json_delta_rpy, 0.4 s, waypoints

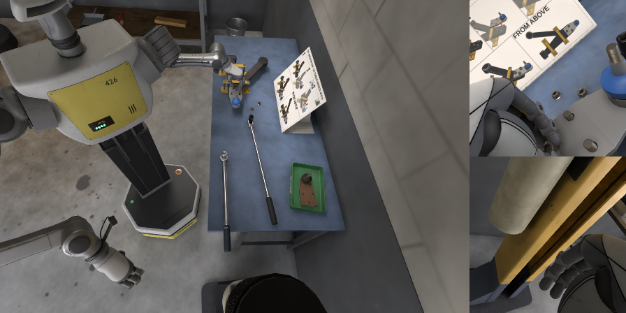R 486 -227 146, 0 0 -100, 99 17 0, 43, tips 14 21 134, 25 81 135, 7 80 136, -11 81 131. L -20 657 94, -2 0 -100, -70 -72 1, 8, tips 17 -41 133, 25 -62 135, 6 -68 133, -11 -46 60. Base. Camera 713 -31 1025, -35 36 -87, 64 77 7

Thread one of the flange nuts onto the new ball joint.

{"right": {"position": {"x": -0.6, "y": 1.0, "z": 0.5}, "rotation": {"roll": 0.0, "pitch": -0.1, "yaw": 0.0}, "thumb": {"thumb_x": -0.2, "thumb_y": -0.9, "thumb_z": 0.4}, "middle": {"middle_x": 0.0, "middle_y": -0.1, "middle_z": 0.0}, "ring": {"ring_x": 0.0, "ring_y": -0.1, "ring_z": 0.0}}, "left": {"position": {"x": -2.0, "y": 3.8, "z": -0.4}, "rotation": {"roll": -0.3, "pitch": -0.8, "yaw": -53.2}, "grip": 0.00, "thumb": {"thumb_x": 2.1, "thumb_y": -22.4, "thumb_z": -9.1}, "index": {"index_x": -1.7, "index_y": 13.2, "index_z": -4.1}, "middle": {"middle_x": 0.0, "middle_y": 7.0, "middle_z": -2.1}, "ring": {"ring_x": 0.0, "ring_y": -0.9, "ring_z": -0.4}}, "base": {"forward": 0.1, "left": 0.0, "turn_left": 0.0}}
